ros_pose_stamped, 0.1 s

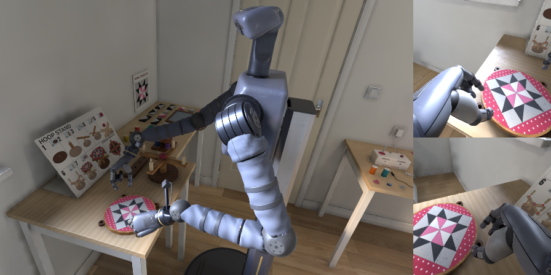R 540 99 919, -35 35 -87, 70 71 0, 24, tips 15 20 124, 15 74 125, 6 44 75, -10 40 66, -22 39 59. L 376 253 918, 44 -46 -77, -74 -67 -3, 25, tips 15 -19 125, 15 -74 125, 6 -43 75, -10 -40 66, -21 -39 60. Base. Camera 23 831 1650, 19 -86 -48, -96 -26 8
right_pose: {position: {x: 0.5404, y: 0.0986, z: 0.9189}, orientation: {x: -0.368, y: -0.893, z: -0.099, w: 0.238}}
right_gripper: {position: 0.0239}
right_thumb: {thumb_x: 0.0149, thumb_y: 0.0197, thumb_z: 0.1242}
right_index: {index_x: 0.0154, index_y: 0.0737, index_z: 0.1250}
right_middle: {middle_x: 0.0064, middle_y: 0.0436, middle_z: 0.0745}
right_ring: {ring_x: -0.0100, ring_y: 0.0400, ring_z: 0.0660}
right_little: {little_x: -0.0215, little_y: 0.0388, little_z: 0.0594}
left_pose: {position: {x: 0.3759, y: 0.2526, z: 0.9182}, orientation: {x: 0.858, y: -0.388, z: 0.312, w: 0.126}}
left_gripper: {position: 0.0245}
left_thumb: {thumb_x: 0.0150, thumb_y: -0.0191, thumb_z: 0.1247}
left_index: {index_x: 0.0153, index_y: -0.0742, index_z: 0.1255}
left_middle: {middle_x: 0.0060, middle_y: -0.0432, middle_z: 0.0745}
left_ring: {ring_x: -0.0097, ring_y: -0.0402, ring_z: 0.0659}
left_little: {little_x: -0.0209, little_y: -0.0386, little_z: 0.0600}
base: {forward: 0.0000, left: 0.0000, turn_left: 0.000}

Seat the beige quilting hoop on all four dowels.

right_pose: {position: {x: 0.5406, y: 0.0986, z: 0.9188}, orientation: {x: -0.368, y: -0.893, z: -0.099, w: 0.238}}
right_gripper: {position: 0.0235}
right_thumb: {thumb_x: 0.0150, thumb_y: 0.0195, thumb_z: 0.1242}
right_index: {index_x: 0.0154, index_y: 0.0738, index_z: 0.1249}
right_middle: {middle_x: 0.0064, middle_y: 0.0436, middle_z: 0.0746}
right_ring: {ring_x: -0.0100, ring_y: 0.0399, ring_z: 0.0661}
right_little: {little_x: -0.0206, little_y: 0.0389, little_z: 0.0598}
left_pose: {position: {x: 0.3785, y: 0.2605, z: 0.9192}, orientation: {x: 0.867, y: -0.364, z: 0.314, w: 0.128}}
left_gripper: {position: 0.0244}
left_thumb: {thumb_x: 0.0151, thumb_y: -0.0192, thumb_z: 0.1248}
left_index: {index_x: 0.0152, index_y: -0.0742, index_z: 0.1255}
left_middle: {middle_x: 0.0060, middle_y: -0.0432, middle_z: 0.0747}
left_ring: {ring_x: -0.0098, ring_y: -0.0410, ring_z: 0.0663}
left_little: {little_x: -0.0215, little_y: -0.0387, little_z: 0.0599}
base: {forward: 0.0001, left: 0.0000, turn_left: 0.000}
